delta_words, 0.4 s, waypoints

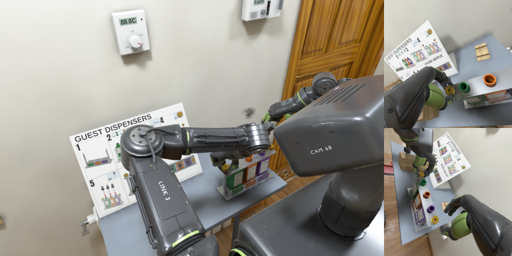R 283 519 692, -3 100 2, -95 -4 30, 33, tips 15 23 125, 23 71 125, 6 71 126, -10 40 66, -21 39 60. L 93 580 582, 1 100 4, 70 2 -71, 17, tips 16 -32 124, 24 -64 125, 6 -63 125, -10 -43 56, -22 -41 51. Base. Camera 1625, -2 58 82, 100 4 0

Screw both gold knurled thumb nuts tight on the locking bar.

R left 16 down 24 near 6 tipnear 2 ccw 4 tipright 1 open 1t500500500i500500500m500500500r500500499l500500500 L right 1 tipnear 1 close 14t502483494i498511497m500508497r500500500l501500500 B500500500
